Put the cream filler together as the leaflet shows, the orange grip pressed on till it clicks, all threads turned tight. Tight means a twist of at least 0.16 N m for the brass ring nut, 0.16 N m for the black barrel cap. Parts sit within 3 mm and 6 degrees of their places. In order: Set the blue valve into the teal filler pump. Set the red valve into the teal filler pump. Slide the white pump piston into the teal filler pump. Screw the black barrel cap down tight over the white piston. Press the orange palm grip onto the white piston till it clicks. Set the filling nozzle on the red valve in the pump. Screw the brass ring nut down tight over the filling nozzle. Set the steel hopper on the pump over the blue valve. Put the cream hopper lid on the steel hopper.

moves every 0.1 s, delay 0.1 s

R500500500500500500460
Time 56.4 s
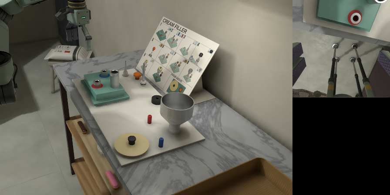C532 R440607515500600500564500423120e357582524

R506500494500494500460
R516500484500484500460
R527500473500474500460e521477493
R535500465500466500460e536485500
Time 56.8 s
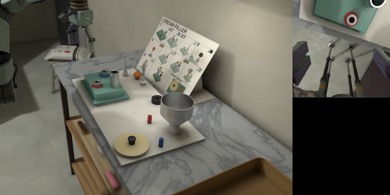C532 R446608509500600500579500438098e362576523

R539500460500462500460e545491504
R540501459500459499460e552498506
R540502459500459499460e555502505
R540503460500460499467e555502501
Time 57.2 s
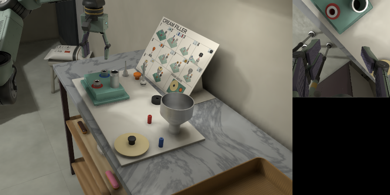C532 R462608492500600501600500490062e383574525

R540504459499460499500e557504497
R540504459499459499500e556504493
R539506461500460500500e557508490
R540507460500459499500e554504484
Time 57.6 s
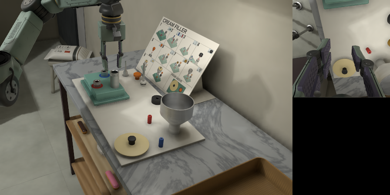C532 R480610475499600500588501547038e408575522

R539509460500460499500e549504481
R539510460500459499500e550507479
R538513461500460499500e547509478
R539516462500459499500e544510475
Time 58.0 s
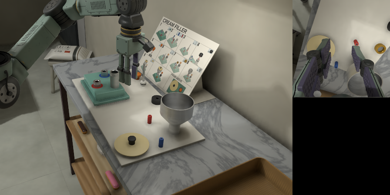C532 R496614459499600500548500588038e429578513

R537519463500460499500e538506473
R536523464500460499500e538512473
R535528466500460499500e534514474
R532534469500460499500
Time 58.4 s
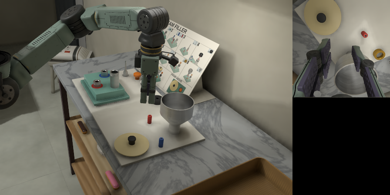C532 R511624443499600500491499600038e446582501

R527540474500460499500
R521546480499460499500
R514545488499464499500e513520496
R506537496500472499500e509525504
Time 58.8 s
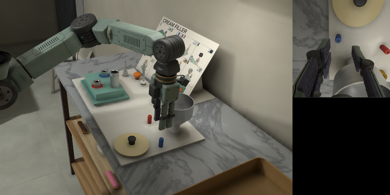C532 R521641434499600500440499580038e454588494

R502523500500483499500e504518506
R500510501
R500502500
R500500500
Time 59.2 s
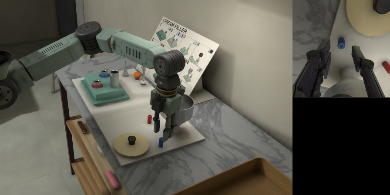C532 R521647434500600500428500570038e455592495

R500500500500500500500
R500505500
R499514500
R499518500
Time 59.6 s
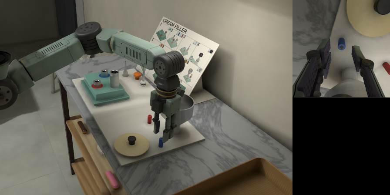C532 R521650434500600500428500570038e455593495

R499514500
R500507500
R500503500
hold
